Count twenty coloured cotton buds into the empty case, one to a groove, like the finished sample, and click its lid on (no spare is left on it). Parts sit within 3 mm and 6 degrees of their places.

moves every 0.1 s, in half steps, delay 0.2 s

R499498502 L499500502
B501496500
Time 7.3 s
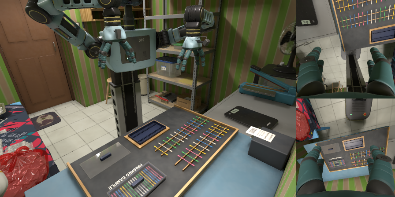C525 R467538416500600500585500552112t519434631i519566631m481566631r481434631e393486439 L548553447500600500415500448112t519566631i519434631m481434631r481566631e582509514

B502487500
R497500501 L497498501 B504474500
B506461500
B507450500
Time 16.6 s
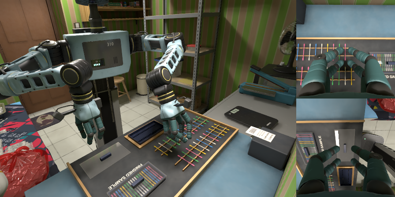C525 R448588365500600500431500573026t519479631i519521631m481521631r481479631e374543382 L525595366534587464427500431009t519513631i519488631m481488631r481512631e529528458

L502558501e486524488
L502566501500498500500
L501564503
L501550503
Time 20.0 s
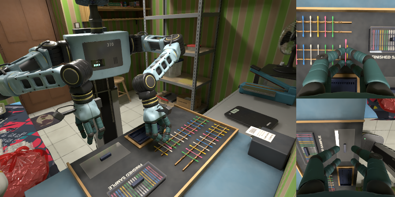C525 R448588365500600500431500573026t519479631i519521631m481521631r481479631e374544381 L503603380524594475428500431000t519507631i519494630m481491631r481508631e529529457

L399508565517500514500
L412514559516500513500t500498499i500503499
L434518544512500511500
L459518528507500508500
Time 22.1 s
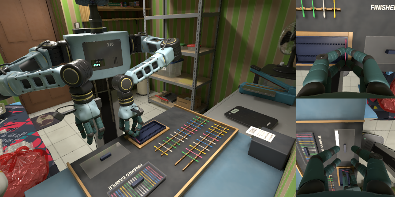C525 R448588365500600500431500573026t519479631i519521631m481521631r481479631e374544381 L479611396512599488428500430000t519507630i519493630m481492631r481508631e524535454

Lt500506501i500494501m500496500r500504500
L501492503m500496500r500504500
L501482503t500502500
L509472505498500499500m500499500r500501500
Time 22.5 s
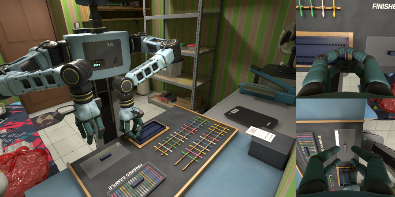C525 R448588365500600500431500573026t519479631i519521631m481521631r481479631e374544381 L479612396512599488428500430005t519511631i519490631m481489631r481511631e524535454

L527466508496500495500
L556466518490500492500
L588472526488500489500e554468546
L614480534487500486500
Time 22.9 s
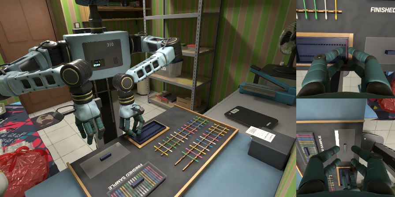C525 R448588365500600500431500573026t519479631i519521631m481521631r481479631e374544381 L481608396513598487428500430009t519512631i519487631m481487631r481513631e527532456

L626488536485500485500
L630496538485502485500
L630500538485500485500
L629506540485500485500
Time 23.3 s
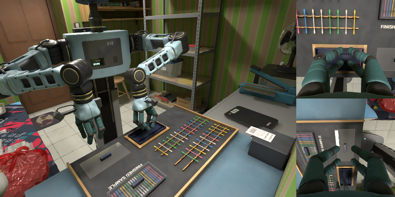C525 R448588365500600500431500573026t519479631i519521631m481521631r481479631e374543382 L497604400519596480428500430009t519512631i519487631m481487631r481513631e536528464

L627510539485500485500
L620518535485500485500
L609524534487500486500
L587530528489500487500e517512551
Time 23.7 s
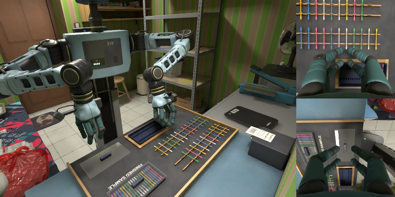C525 R448588365500600500431500573026t519479631i519521631m481521631r481479631e374543382 L519605406527592471428499431009t519512631i519487631m481487631r481513631e546527480

L557530521491500491500e511510534
L531524510495500493500
hold
L502504501499500497500
